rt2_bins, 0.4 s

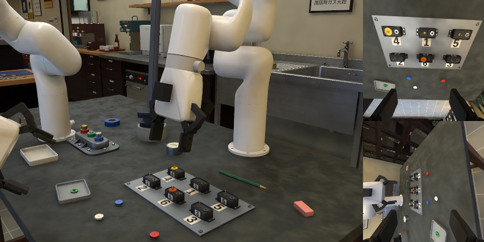R 593 -31 147, -32 78 -53, 43 -38 -82, 89. L 415 170 143, 21 -15 -97, 59 81 0, 89. Camera 1095 346 390, -94 -21 -28, -21 98 -1

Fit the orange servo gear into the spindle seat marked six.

1 128 128 128 128 128 128 0 128 128 128 128 128 128 1
